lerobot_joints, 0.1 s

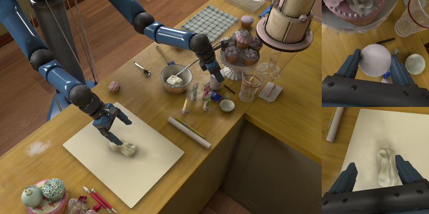R joints -11 58 50 21 -78 151, 802 4 1005, 41 44 -80, 67 -74 -6, 84. L joints 17 60 49 -24 -93 -126, 726 506 1004, 12 46 -88, 97 -25 0, 64. Torso joints 616. Camera 1437 -197 1995, -53 31 -79, 49 87 1
{"right_j1.pos": -10.9, "right_j2.pos": 58.1, "right_j3.pos": 50.0, "right_j4.pos": 21.3, "right_j5.pos": -77.6, "right_j6.pos": 150.6, "right_grip.pos": 89, "left_j1.pos": 16.8, "left_j2.pos": 60.3, "left_j3.pos": 48.8, "left_j4.pos": -24.0, "left_j5.pos": -92.9, "left_j6.pos": -126.1, "left_grip.pos": 68, "t1.pos": 616.4}

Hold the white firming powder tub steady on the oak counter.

{"right_j1.pos": -9.1, "right_j2.pos": 53.7, "right_j3.pos": 53.9, "right_j4.pos": 36.5, "right_j5.pos": -77.4, "right_j6.pos": 138.1, "right_grip.pos": 87, "left_j1.pos": 16.2, "left_j2.pos": 62.7, "left_j3.pos": 51.4, "left_j4.pos": -24.5, "left_j5.pos": -97.7, "left_j6.pos": -127.6, "left_grip.pos": 57, "t1.pos": 616.5}
